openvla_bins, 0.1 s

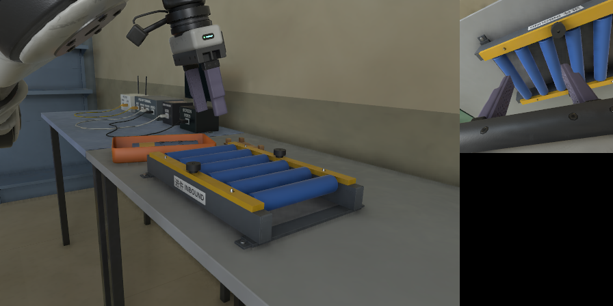R -34 -79 566, 21 93 31, -45 -19 87, 70. Base. Camera 1043, 2 -97 -24

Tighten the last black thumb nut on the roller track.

done
